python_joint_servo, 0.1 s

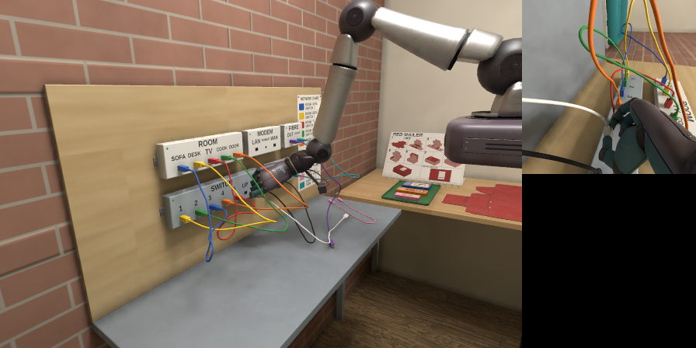R joints -9 67 3 97 -36 -47 -58, 638 185 992, 80 -4 -59, 5 100 0, 3, tips 19 34 106, 18 59 109, 7 45 63, -10 43 56, -22 42 51. Torso joints 909. Base. Camera 56 868 1278, 61 -75 -24, -78 -62 -4
arm.servo_j([-0.150, 1.162, 0.047, 1.695, -0.622, -0.817, -1.005])
arm.gripper.move(0.003)
arm.move_thumb(0.019, 0.034, 0.106)
arm.move_index(0.018, 0.059, 0.109)
arm.move_middle(0.007, 0.045, 0.063)
arm.move_ring(-0.010, 0.043, 0.056)
arm.move_little(-0.022, 0.042, 0.051)
torso.move(0.909)
base.move(0.000, 0.000, 0.000)

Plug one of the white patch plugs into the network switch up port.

arm.servo_j([-0.151, 1.184, 0.049, 1.654, -0.631, -0.801, -0.994])
arm.gripper.move(0.000)
arm.move_thumb(0.021, 0.058, 0.090)
arm.move_index(0.026, 0.032, 0.085)
arm.move_middle(0.007, 0.044, 0.063)
arm.move_little(-0.021, 0.042, 0.051)
